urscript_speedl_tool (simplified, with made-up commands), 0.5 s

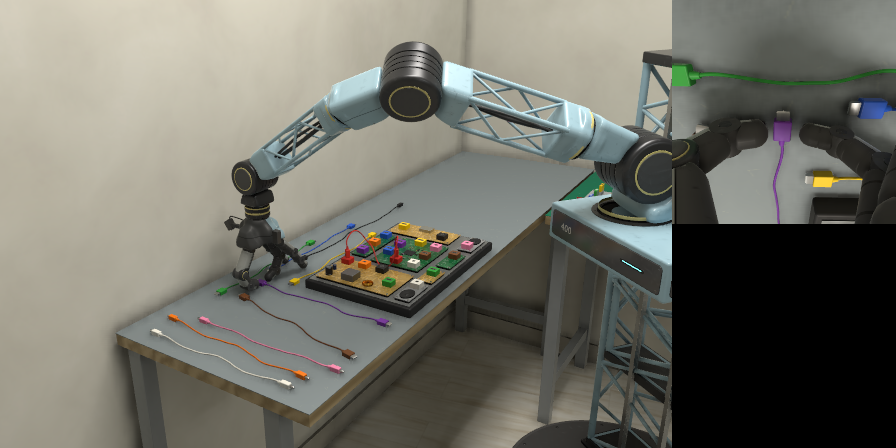R -201 735 1525, -1 100 0, 59 0 81, 28, tips 0 -27 158, 30 123 159, 0 25 160, -30 124 157. Base. Camera 739, -1 36 93, 100 3 0

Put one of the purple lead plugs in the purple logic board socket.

speedl(in_tool([0.000, 0.000, 0.003, 0.00, 0.00, 0.00]), a=5)
rq_move(223)
set_thumb([0.000, 0.010, -0.001])
set_index([0.000, -0.001, 0.001])
set_middle([0.000, -0.009, 0.000])
set_ring([0.000, 0.000, 0.000])
set_base([0.000, 0.000, 0.000])
